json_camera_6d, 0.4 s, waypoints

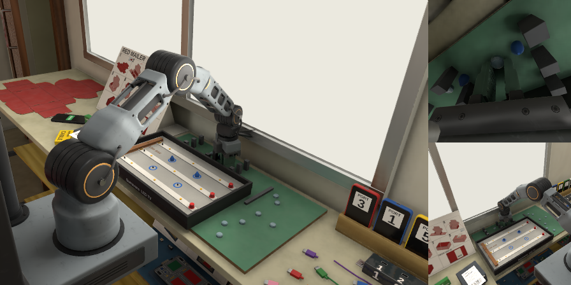R 46 71 1315, 0 87 50, 37 46 -81, 16. Base. Camera 698, 6 -88 -47
{"arm": {"position": [0.046, 0.071, 1.315], "rotation": [0.929, -0.185, 0.319, 0.369, 0.460, -0.808], "gripper": 0.016}, "base": [0.000, 0.000, 0.000]}

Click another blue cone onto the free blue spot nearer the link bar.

{"arm": {"position": [0.031, 0.064, 1.323], "rotation": [0.929, -0.185, 0.319, 0.369, 0.460, -0.808], "gripper": 0.026}, "base": [0.000, 0.000, 0.000]}
